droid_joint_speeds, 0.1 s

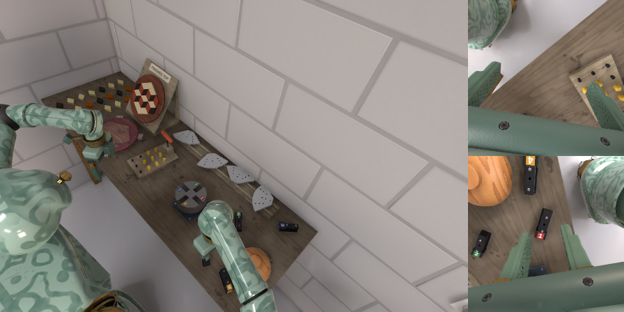R joints 104 62 -82 127 139 -121 29, 404 -253 184, 0 0 -100, -98 20 0, 38. L joints 107 63 -84 127 141 -121 47, 402 261 193, -1 1 -100, 86 51 0, 110. Torso joints 260. Base. Camera 142 -427 992, 57 33 -75, 59 -80 10

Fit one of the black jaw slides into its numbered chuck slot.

[-0.35, -0.13, 0.21, -0.02, -0.16, -0.07, -1.24, 0.66, 0.00, 0.00, 0.00, 0.00, 0.00, 0.00, 0.00, 0.00, 0.000, 0.000, 0.000, 0.00]
